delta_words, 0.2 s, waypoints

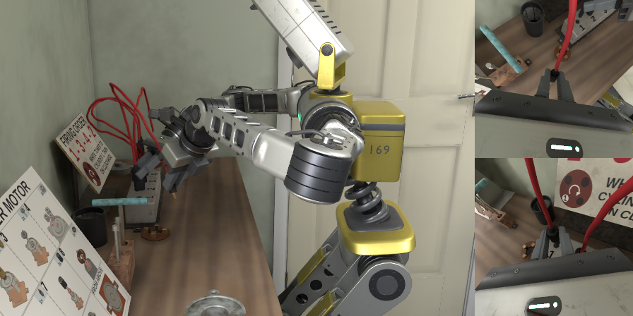R -254 419 1239, -63 54 -56, -66 0 75, 21. L -137 371 1029, -42 80 43, 71 0 70, 14. Base. Camera 1351, 0 29 96, 100 0 0

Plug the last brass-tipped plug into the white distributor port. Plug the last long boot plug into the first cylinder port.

R right 3 down 8 near 3 cw 1 close 20 L right 0 close 14 B500500500
